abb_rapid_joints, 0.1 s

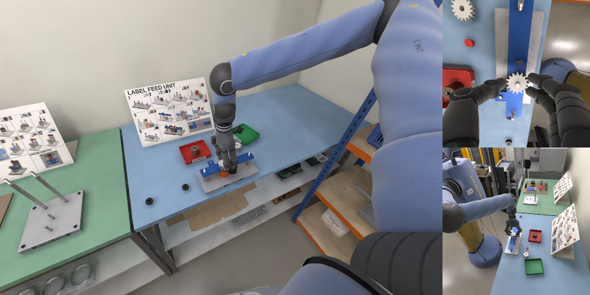R joints 112 41 -119 126 -69 5 -16, 609 -198 103, 0 0 -100, -99 -13 0, 40, tips 0 -32 176, 15 32 178, -15 30 178. Torso joints 704. Base. Camera 134 -32 673, 68 -22 -70, -32 -95 0
MoveAbsJ [112.2,41.2,-118.7,126.2,-69.5,5.4,-15.8], vmax, fine, tool0;
g_MoveTo 40.5;
Set_thumb [0.0,-31.8,176.0];
Set_index [15.2,31.9,178.2];
Set_middle [-15.2,30.5,177.9];
Set_torso [703.5];
Set_base [0.0,0.0,0.0];

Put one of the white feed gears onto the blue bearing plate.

MoveAbsJ [111.9,41.2,-118.8,126.2,-69.3,4.9,-15.8], vmax, fine, tool0;
g_MoveTo 25.5;
Set_thumb [0.0,-26.9,175.2];
Set_index [15.2,25.5,176.5];
Set_middle [-15.2,26.9,176.8];
